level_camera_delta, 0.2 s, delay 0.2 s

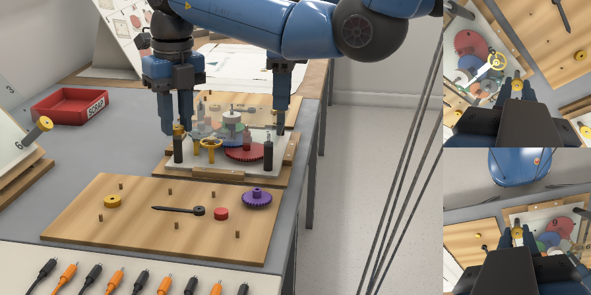R 110 356 1021, 0 100 0, -23 0 -97, 25. L -83 356 902, 0 100 0, -87 0 -49, 25. Base. Camera 440, -1 40 91, 100 1 0

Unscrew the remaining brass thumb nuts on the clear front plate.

R500500500500468500515 L500500500500468500515 B500500500
